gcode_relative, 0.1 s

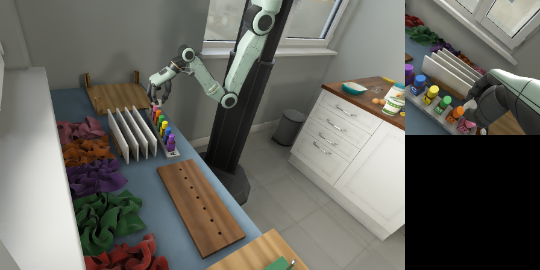R 380 -325 157, 3 -2 -100, 77 -64 3, 16, tips 19 35 148, 31 70 150, 8 72 149, -14 51 68. Base. Camera 1262 152 709, -79 -20 -58, -36 92 17

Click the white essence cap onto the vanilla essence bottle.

G91 G1 X-17.5 Y-17.5 Z-2.8 A0.0 B0.1 C-0.8 S1.4
